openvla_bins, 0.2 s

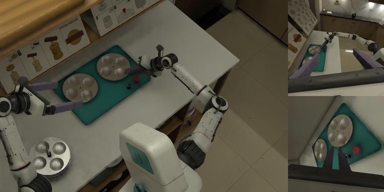R -75 -117 1956, -75 17 65, 65 42 64, 16. L -273 -6 1371, 64 -14 75, 72 47 -52, 128. Base. Camera 2466, 10 -52 -85

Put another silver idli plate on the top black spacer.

141 114 154 111 135 142 32 128 128 128 128 128 128 255 128 128 128
